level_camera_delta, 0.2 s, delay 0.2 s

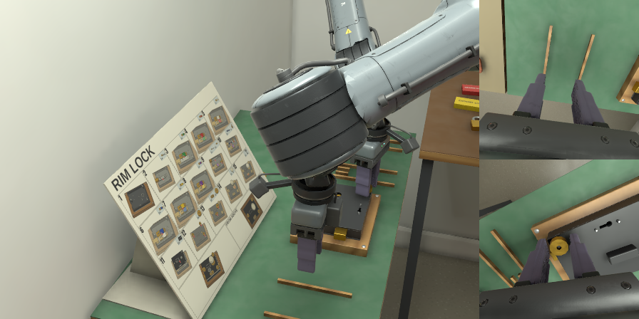R 259 762 1146, 0 100 0, -54 0 -84, 32. L 106 696 836, 0 100 0, 31 0 95, 40. Base. Camera 826, -1 52 86, 100 2 0

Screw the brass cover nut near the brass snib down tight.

R500500500500477499468 L500500500 B500500500
